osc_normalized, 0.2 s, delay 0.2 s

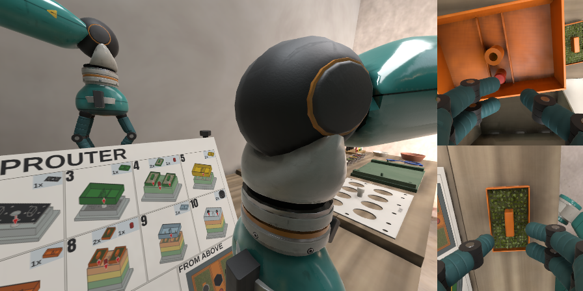R 300 -39 86, 0 -1 -100, -83 -56 1, 31, tips 0 -25 146, 12 23 147, -12 23 147. L 514 272 228, -2 3 -100, 48 -88 -4, 19, tips 0 19 145, 12 -18 146, -12 -17 146. Base. Camera 200 4 313, 98 5 -20, 5 -100 0

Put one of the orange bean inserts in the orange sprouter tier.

[0.000, 0.000, 0.000, 0.000, 0.000, 0.000, 0.51, 0.000, 0.000, 0.000, 0.000, 0.000, 0.000, 0.000, 0.000, 0.000, 0.183, -0.197, 0.033, -0.011, 0.004, 0.071, 0.52, 0.000, 0.000, 0.000, 0.000, 0.000, 0.000, 0.000, 0.000, 0.000, 0.000, 0.000, 0.000]
